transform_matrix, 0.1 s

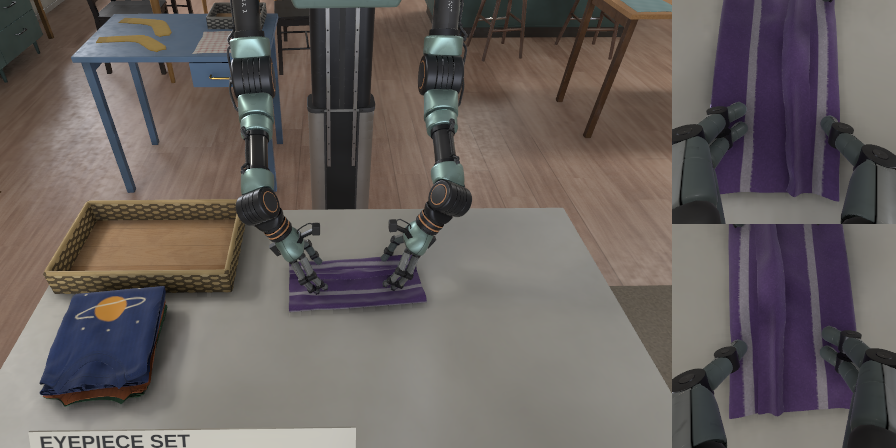R 494 -83 27, 5 53 -85, 100 2 8, 79, tips 0 -49 145, 12 47 147, -12 47 147. L 489 87 27, 7 -52 -85, -100 -2 -7, 79, tips 0 49 146, 12 -47 147, -12 -47 147. Base. Camera 1281 -74 872, -75 3 -66, 4 100 0
right matrix: -0.058 0.997 0.053 0.494 0.850 0.021 0.527 -0.083 0.524 0.075 -0.848 0.027; gripper: 0.079; thumb: 0.000 -0.049 0.145; index: 0.012 0.047 0.147; middle: -0.012 0.047 0.147
left matrix: -0.018 -0.997 0.074 0.489 -0.855 -0.023 -0.519 0.087 0.519 -0.073 -0.852 0.027; gripper: 0.079; thumb: 0.000 0.049 0.146; index: 0.012 -0.047 0.147; middle: -0.012 -0.047 0.147
base: 0.000 0.000 0.000

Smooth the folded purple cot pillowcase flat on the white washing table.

right matrix: -0.058 0.997 0.052 0.494 0.850 0.022 0.527 -0.083 0.524 0.075 -0.849 0.025; thumb: 0.000 -0.048 0.145
left matrix: -0.018 -0.997 0.074 0.489 -0.855 -0.023 -0.518 0.087 0.518 -0.073 -0.852 0.026
